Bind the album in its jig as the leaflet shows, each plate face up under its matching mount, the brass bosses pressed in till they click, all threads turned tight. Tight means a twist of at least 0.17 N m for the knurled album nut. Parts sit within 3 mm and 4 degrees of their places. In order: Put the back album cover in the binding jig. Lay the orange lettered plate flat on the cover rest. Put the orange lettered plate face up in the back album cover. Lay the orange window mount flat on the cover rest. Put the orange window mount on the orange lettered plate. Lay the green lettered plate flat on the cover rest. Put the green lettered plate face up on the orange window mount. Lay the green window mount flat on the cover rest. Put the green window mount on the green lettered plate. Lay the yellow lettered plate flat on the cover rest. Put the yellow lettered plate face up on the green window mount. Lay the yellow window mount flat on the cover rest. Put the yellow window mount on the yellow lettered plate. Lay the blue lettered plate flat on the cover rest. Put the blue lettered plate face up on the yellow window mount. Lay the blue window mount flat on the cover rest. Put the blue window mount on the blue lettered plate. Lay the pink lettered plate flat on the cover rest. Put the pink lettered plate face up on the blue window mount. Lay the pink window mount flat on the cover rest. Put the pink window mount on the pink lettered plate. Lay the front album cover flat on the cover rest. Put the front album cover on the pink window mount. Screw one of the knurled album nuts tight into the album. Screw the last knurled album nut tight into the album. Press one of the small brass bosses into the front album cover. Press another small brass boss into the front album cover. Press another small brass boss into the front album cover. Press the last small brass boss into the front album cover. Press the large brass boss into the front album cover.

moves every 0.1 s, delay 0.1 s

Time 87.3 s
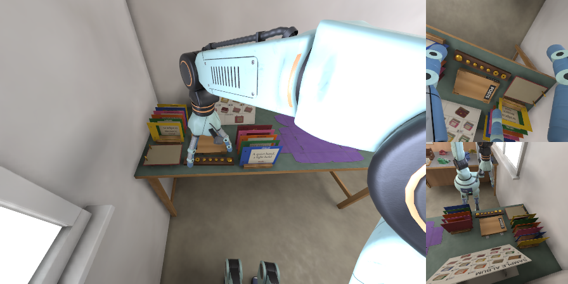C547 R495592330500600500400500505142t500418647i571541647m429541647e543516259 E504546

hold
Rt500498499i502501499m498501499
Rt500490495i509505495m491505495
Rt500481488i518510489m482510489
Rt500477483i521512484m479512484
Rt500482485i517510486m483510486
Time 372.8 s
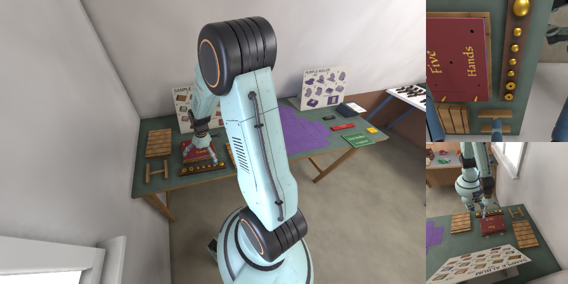C550 R487655362501600501475501403142t500401636i586549636m415549636e510524315 E457550

R500500501
hold
hold
R500499500t500502502i497499502
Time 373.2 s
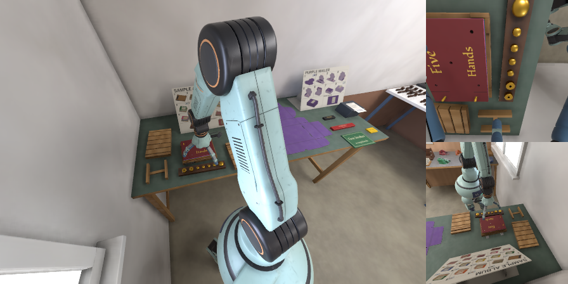C550 R487655363500600501475501403142t500401636i586549636m415549636e510524315 E457550

R498496499t500513509i488493509m510494508
R496493498i488493509
R494489498500499500500t500513508i489493508m510494508
R493485497t500510504i489494504m510494505
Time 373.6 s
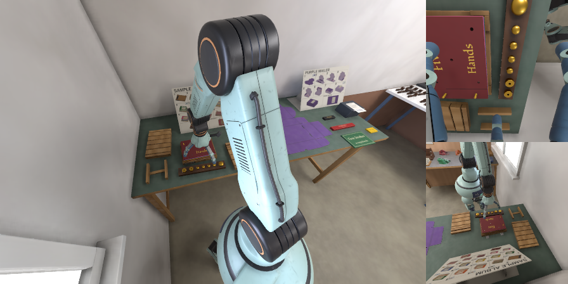C550 R485652362500600501476501403142t500414645i575543644m424544643e511522313 E457550

R491481495499499500500t500508502i489494502m510494503
R489480494499498500500t500506501i490494501m510495502
R486479494500498500500t500504500i489494500m512493501
R484480493500497500500t500504500i490494500m511494500
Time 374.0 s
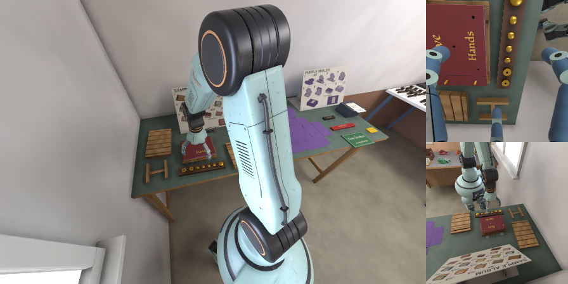C550 R481643359500600501478501402132t500423647i561535647m436537647e512519307 E457550

R481485490499497500500t500509500i490494500m510494500
R479494488499497500500t500510500i490494500m510494500
R479505488499497501500t500509499i489494500m511494500
R482514489500497501500t500508499i490494500m511494500
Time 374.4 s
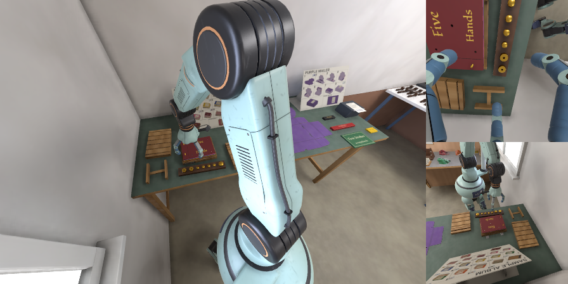C550 R472641354500600500483500402104t500434647i549528647m449529647e510518304 E457550

R485520491500498500500t500508500i489494500m511494500
R487523491500498500500t500509500i490494500m511494500
R489524492t500510500i490494500m510494500
R490524493500499501500t500510500i490494500m510494500
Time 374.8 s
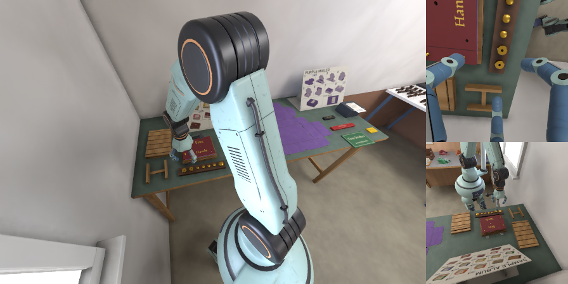C550 R466649351500600501486501401081t500443647i538522647m461523647e505521307 E457550

R491526494500498501500t500510500i490494500m510494500
R492526494500498500500t500512500i490494500m510494500
R493524495t500512500i489494500m510494500
R494522495500499500500t500512500i495498500m509495500
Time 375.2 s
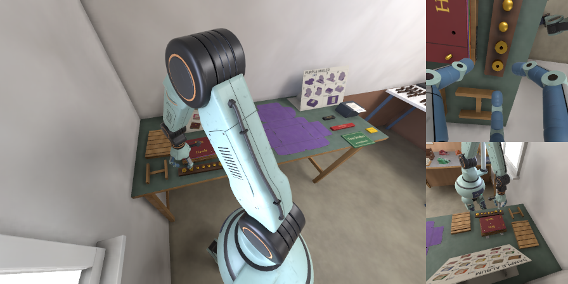C550 R462662348501600500488500401051t500459647i525514647m474515647e497528312 E457550

R496519497t500512500i495497500m504497500
R497516498t500512500m504498500
R499512499t500506500i499499500m501499500
R500508499t500508497i487493495m513493495
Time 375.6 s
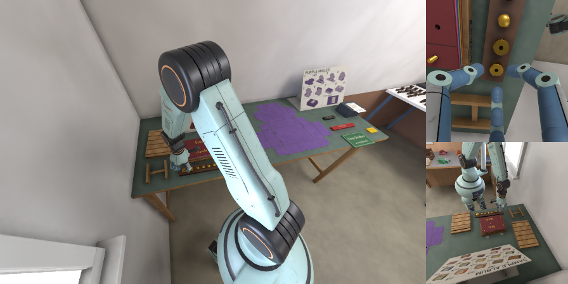C550 R461668347501600500489500401035t500472647i521512647m479512647e493532314 E457550

R500504500t500504500i499500500m501500500
Rt500509497i489493495m511494495
Rt500501501i505503502m495503502
Rt500499501
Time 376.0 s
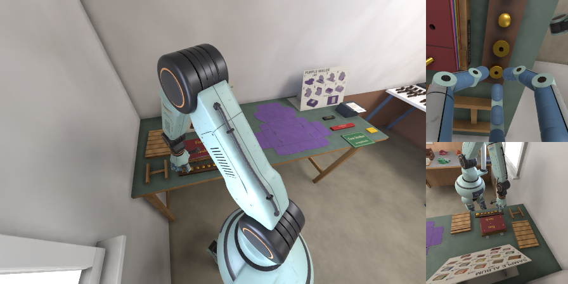C550 R461670347500600500488500401018t500480645i513508644m487508644e492533315 E457550

hold
hold
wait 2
R500501500
R500504500
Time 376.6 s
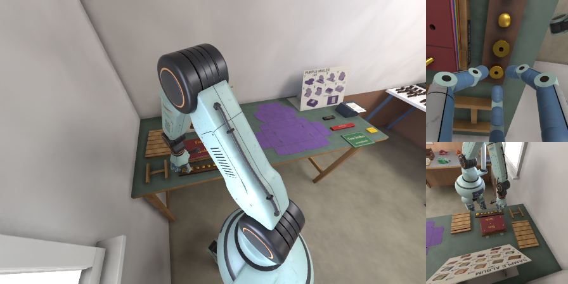C550 R461670347500600500488500401029t500477646i519511646m481511646e492533315 E457550

R499508500
R499509501
R500507501
R500506500
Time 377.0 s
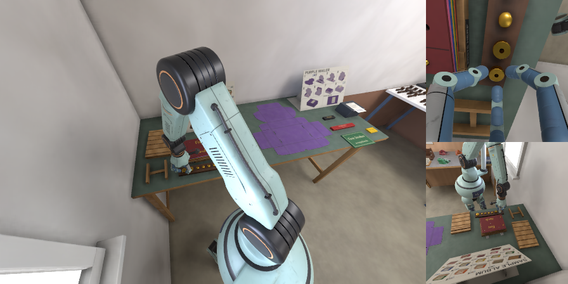C550 R461673347500600500489500401029t500477646i519511646m480511646e491535317 E457550

R500505499
R500503500
hold
hold
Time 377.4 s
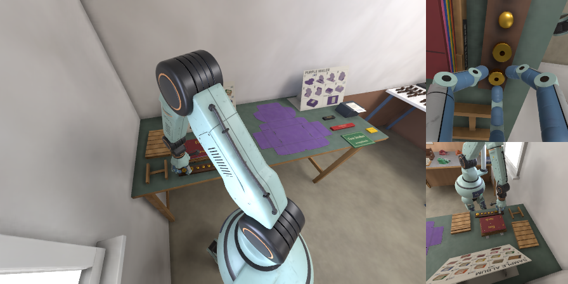C550 R461675347500600500489500401029t500477646i519511647m481511646e490536318 E457550

hold
Rt500504500i496497500m504498500
hold
Rt500504500i496497500m504498500
Rt500504500i496497500m504497500
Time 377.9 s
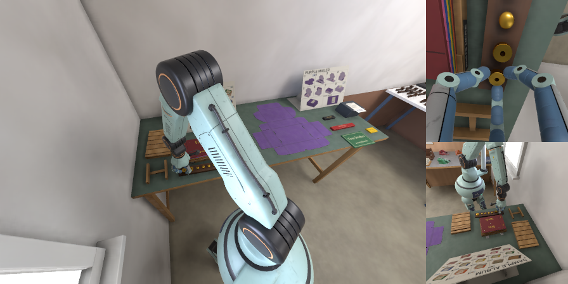C550 R461675347500600500488500401023t500481646i516509647m483510647e490536318 E457550

Rt500501500i499499500m501499500
Rt500505498i493496496m507496496
Rt500509495i487493492m513493492
Rt500513494i483491490m516491491
Rt500512494
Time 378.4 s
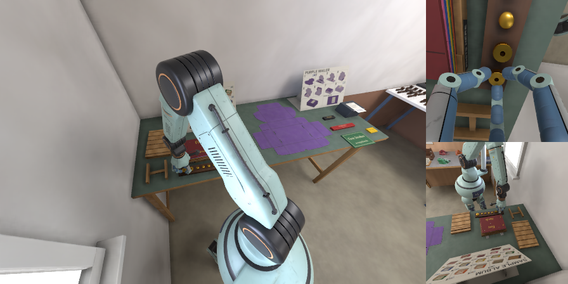C550 R461675347500600500488500401019t500482646i515508646m485509646e490536318 E457550

hold
hold
R500496500
R500491500
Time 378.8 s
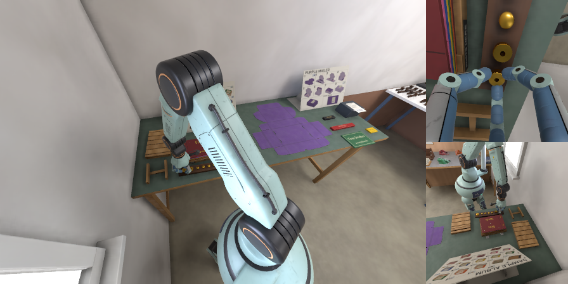C550 R461674347500600500488500401019t500482646i515508646m485509646e490536317 E457550

R500483502500499500500
R499475507500498500500
R495471523500493500500
R492471539499488500500
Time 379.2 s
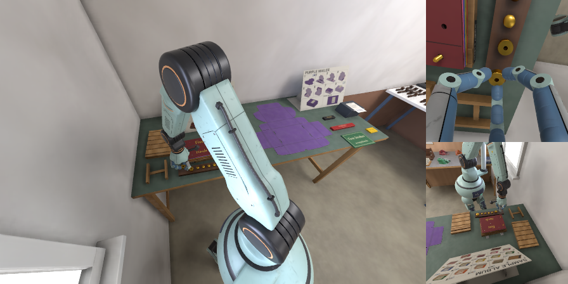C550 R460664352500600501494501400019t500482646i515508646m485509646e494531315 E457550

R490476549499485500500
R489482553500484500500
R489492555500484500500
R489502552500485501500
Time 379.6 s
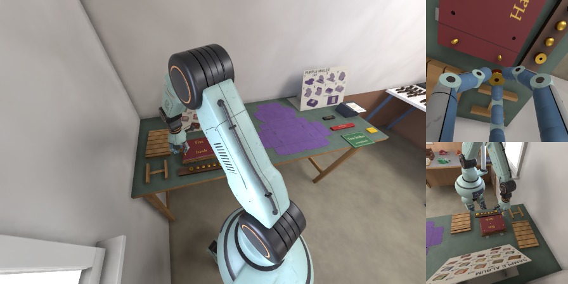C550 R455656374500600499518499402019t500482646i515508646m485509646e495537323 E457550

R492510537500489501500
R496513522501493500500
R498509509
R499503502
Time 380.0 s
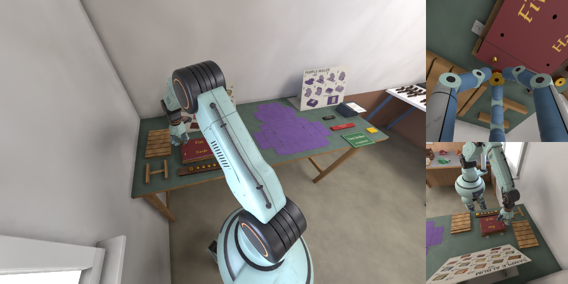C550 R452660385500600499529499404019t500482646i515508646m485509646e492545330 E457550

hold
hold
R503502504
R507504507
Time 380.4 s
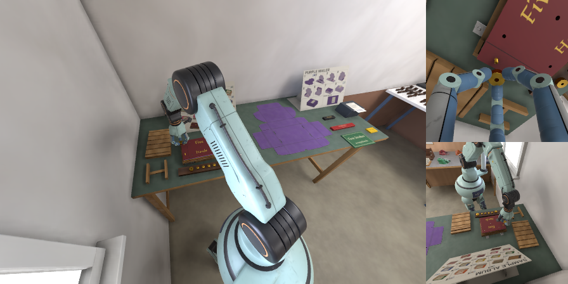C550 R452660386500600500529500404019t500482646i515508646m485509646e492545330 E457550

R507505507
R505505506
R503503503
hold
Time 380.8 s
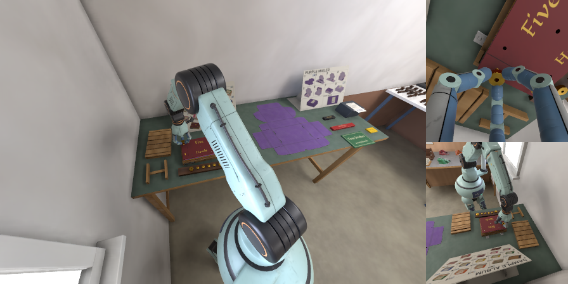C550 R455663389500600500529500404019t500482646i515508646m485509646e493547332 E457550

hold
hold
R499502499
R499504498
R499505499
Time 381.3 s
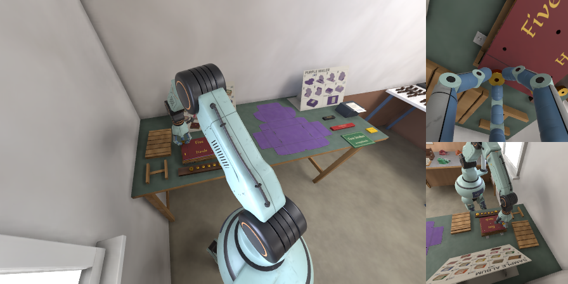C550 R455663389500600500529500404019t500482646i515508646m485509646e493547332 E457550

R500505500
R500506500
R500506500
R500505500
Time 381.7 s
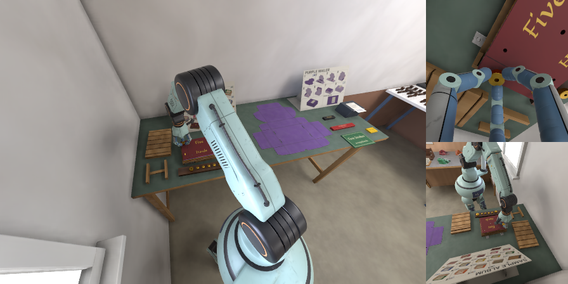C550 R454665389500600500529500404018t500483646i515508646m485509646e492549333 E457550

R500499500
R500499500i485491492
hold
hold
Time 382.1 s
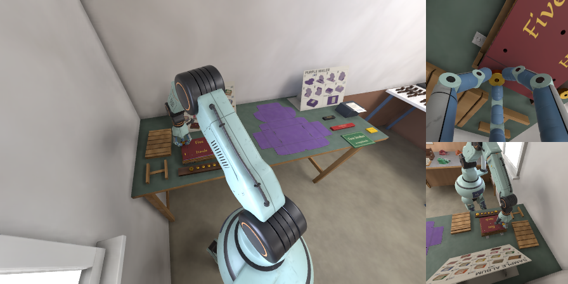C550 R454665389500600500529500404019t500483646i515508646m485509646e493549333 E457550

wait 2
R500500500500523500500
R500500500500546500500t500512494i484490491m516490491
R500500500500553500500
R501501500500554500500
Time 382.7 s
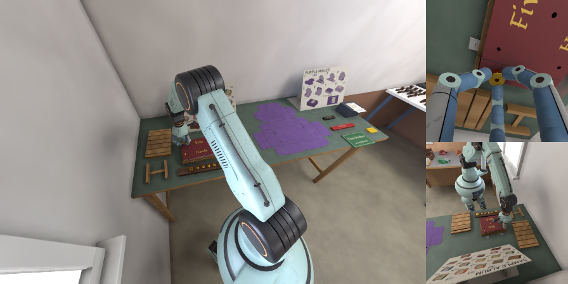C550 R454665389500600500485500401019t500483646i515508646m485509646e493548333 E457550

R501501500500554500500
R500500499500553500500
R500500499500554500500
R501501500500554500500
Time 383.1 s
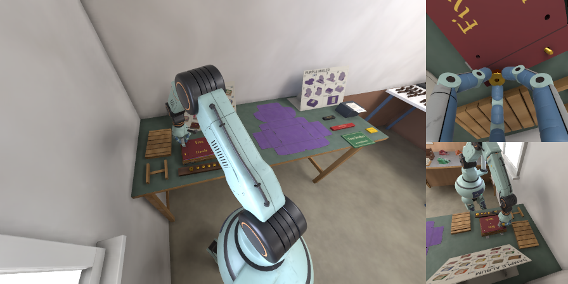C550 R455665388499600500423500436018t500483646i515508646m485509646e493548333 E457550

R501501500500553499500i483492491
R500500499500554499500
R500500499500555500500
R500501499500555500500
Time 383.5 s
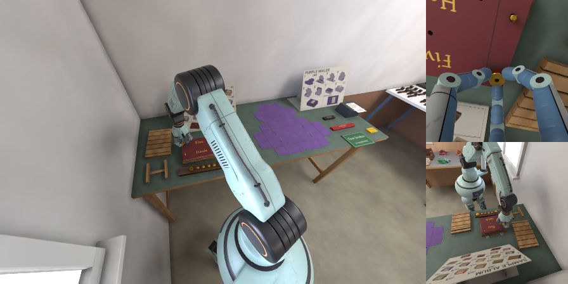C550 R455665388500600501401500513018t500483645i515508646m485509646e493548333 E457550

R500501499500554500500
R500500499500554500500
R500500499500554500500
R500501499500554500500
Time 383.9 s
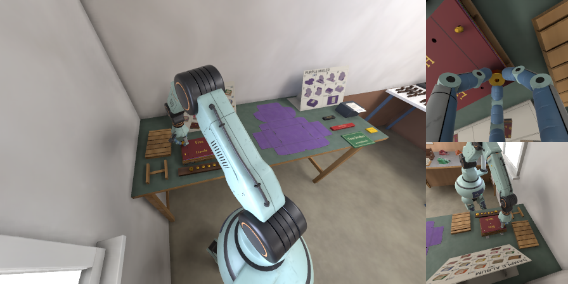C550 R454665388500600501443500582018t500483645i515509646m485509646e493548333 E457550

R500501499500553500500
R500500500500554500500
R500501500500554500500
R500501499500554500500
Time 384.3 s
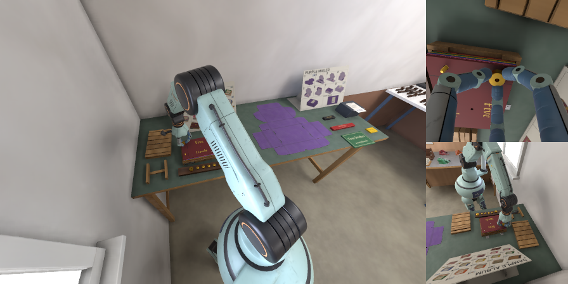C550 R454665388500600500531500595018t500483645i515508646m485509646e492549333 E457550

R500500500500554500500
R500501500500554500500
R500501500500554500500
R500500500500554500500
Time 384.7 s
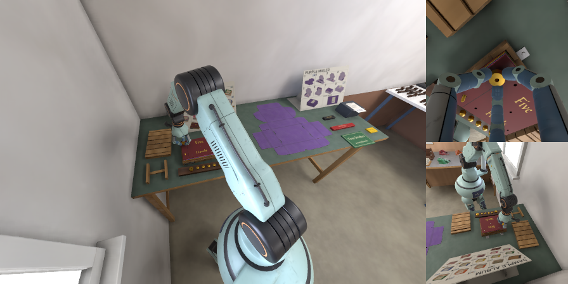C550 R454665389500600500586500550018t500483645i515508646m485509646e492549333 E457550

R500501500500554500500
R500501500500553500500
R500501500500554500500
R500501500500551500500
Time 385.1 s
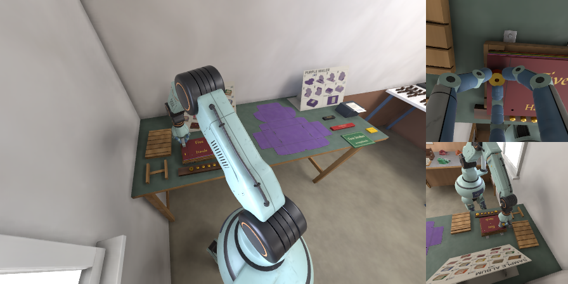C550 R454665389500600500592500461018t500483645i515508646m485509646e493549333 E457550

R500500500500531500500
hold
R500501500500502500500
hold
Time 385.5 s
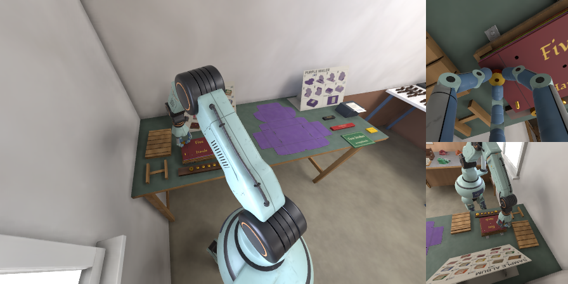C550 R454665389499600500571500429018t500483645i515508646m485509646e493549333 E457550

hold
Rt500509496i487493493m512491493
Rt500503499i495498498m504497498
R500501500500499500500t500499500i501501500m499501500
R499501500500495500500t500497500i503502500m497502500
R499501500500476500500t500496500i503502500m497502500
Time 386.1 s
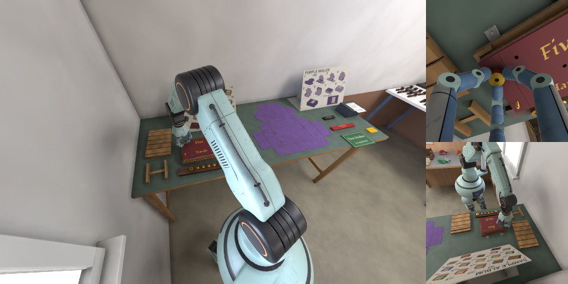C550 R454665389500600500572500430022t500481646i516509646m484510646e493549333 E457550

R500500500500456500500
R500499500500447500500t500499500
R500500500500445500500i502501500m498501500
R500500500500444500500t500499500i502501500
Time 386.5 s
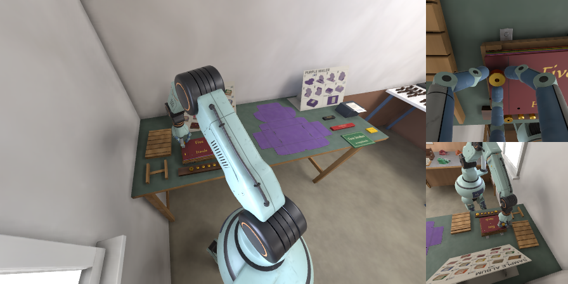C550 R454665389500600500599500489028t500478646i519511646m481512646e492549333 E457550

R500500500500445500500
R500500500500445500500t500498500
R500500500499446500500t500499500
R500499500499445500500t500499500m499500500
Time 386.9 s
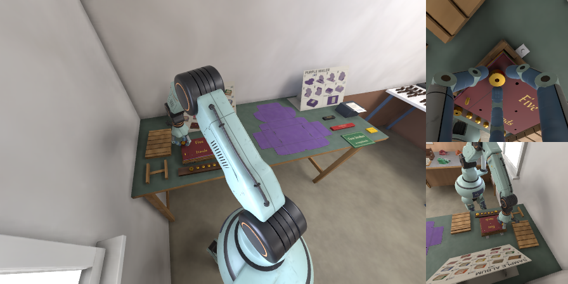C550 R454666389500600500581500558030t500477646i520512646m480512646e492549333 E457550

R500500500500445500500t500499501
R500500500500445500500
R500500500500445500500
R500500500500445501500
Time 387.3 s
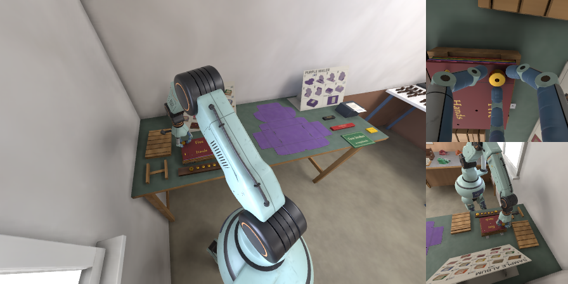C550 R454665389501600500500500600032t500476647i520512646m479512646e492549333 E457550

R500500499499445500500
R500500500499445500500
R500500500500444500500
R500500500500446500500
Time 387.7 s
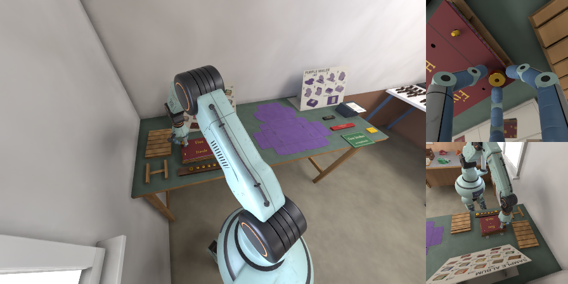C550 R454665388500600500425500566032t500475647i520512646m479512646e493548333 E457550

R500500500500445500500
R500500500500445500500
R500500500500445500500
R500500500500445500500
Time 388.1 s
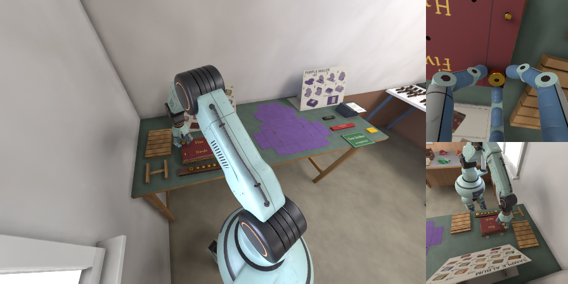C550 R454665388500600501401500489032t500475647i520512646m479512646e493548333 E457550

R500500500500445500500
R500500500500445500500
R500500500500445500500
R500500500500445500500
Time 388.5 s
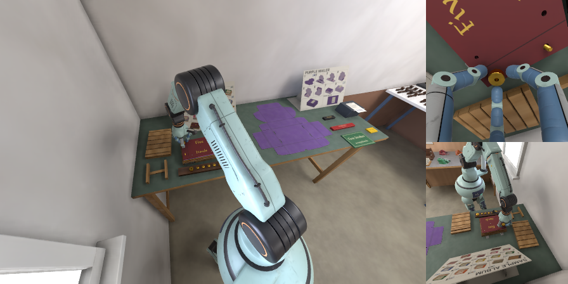C550 R454665388499600500434500425032t500475647i520512646m479512646e493548333 E457550

R500500500500446500500
R500500500500445500500
R500500500500449500500
R500500500500468500500
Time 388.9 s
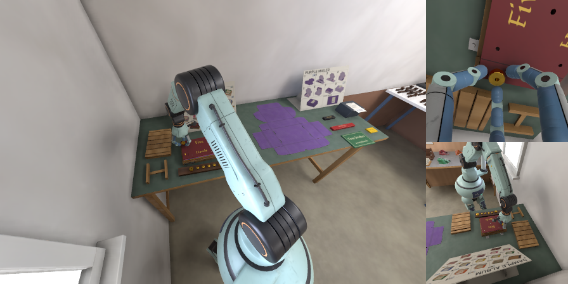C550 R454665388500600500521500402032t500475647i520512646m479512646e493549333 E457550

R500500500500489500500
hold
hold
Rt500505500i496498500m504498500
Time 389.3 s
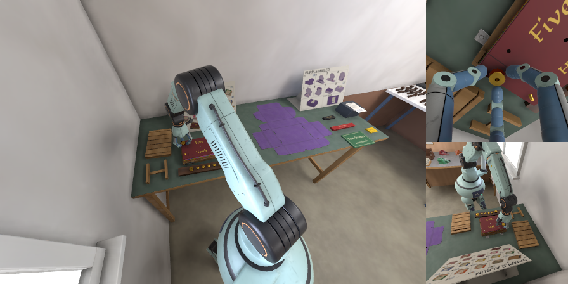C550 R454665388500600500540500408032t500475647i520512646m479512646e493549333 E457550

R500500500500501500500
Rt500505500i496498500
Rt500505500i496498500m504498500
R500500500500501500500t500505500i498499500m504498500
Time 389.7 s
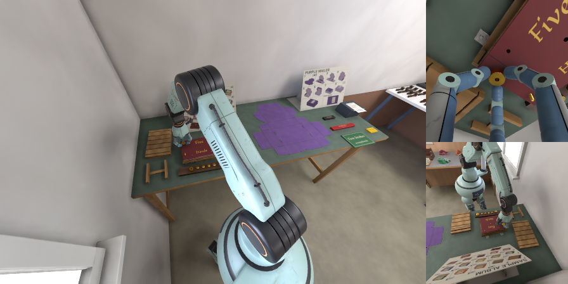C550 R454665389500600500539500408024t500480647i517510647m483510646e493549333 E457550

R500500500500505500500t500500499i501500500
R500501499500524500500t500504498i496497498m503498498
R500501499500544500500t500510496i488493494m509494495
R500500500500554500500t500514494i483491491m514491492
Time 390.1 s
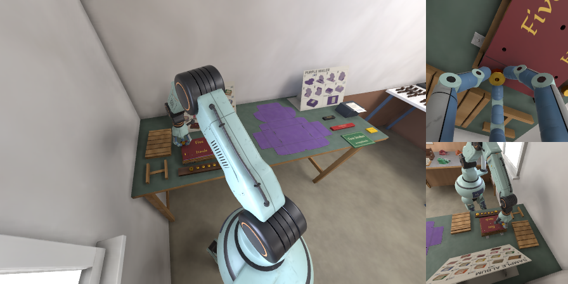C550 R454665388500600500504500400020t500482647i516509646m485509646e493548333 E457550

R501500500500555500500t500516493i481490490m515490491
R500500499500555500500
R500500499500555500500i483490490
R500500500500555500500
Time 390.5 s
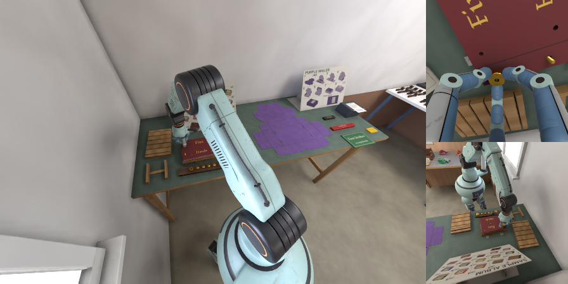C550 R454666388499600501428500430018t500483647i515509646m485509646e493548333 E457550

R500500500500556500500
R500500500500556500500
R500500500500555500500
R500500499500555500500
